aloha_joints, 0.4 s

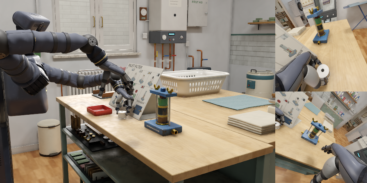R joints 39 126 -25 128 110 -52 22, 374 -407 214, 0 0 -100, 100 0 0, 96, tips 15 -12 123, 21 106 124, 4 106 125, -13 107 122, -28 104 102. L joints 69 23 -70 95 76 -62 25, 512 -66 34, -26 -23 -94, -67 74 0, 27, tips 15 -16 124, 15 -70 125, 6 -45 62, -10 -43 56, -22 -42 51. Torso joints 637. Camera 62 -1516 436, 34 92 -19, 94 -35 0
[1.200, 0.399, -1.216, 1.653, 1.322, -1.075, 0.434, 0.28, 0.015, -0.016, 0.124, 0.015, -0.070, 0.125, 0.006, -0.045, 0.062, -0.010, -0.043, 0.056, -0.022, -0.042, 0.051, 0.672, 2.197, -0.445, 2.227, 1.915, -0.909, 0.383, 1.00, 0.015, -0.012, 0.123, 0.021, 0.106, 0.124, 0.004, 0.106, 0.125, -0.013, 0.107, 0.122, -0.028, 0.104, 0.102, 0.637]

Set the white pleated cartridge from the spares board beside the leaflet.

[1.188, 0.401, -1.219, 1.652, 1.312, -1.064, 0.431, 0.26, 0.015, -0.015, 0.124, 0.015, -0.071, 0.125, 0.006, -0.044, 0.063, -0.010, -0.043, 0.056, -0.022, -0.042, 0.051, 0.670, 2.196, -0.444, 2.226, 1.915, -0.909, 0.383, 1.00, 0.015, -0.012, 0.123, 0.021, 0.106, 0.124, 0.004, 0.106, 0.125, -0.013, 0.107, 0.122, -0.028, 0.104, 0.102, 0.637]
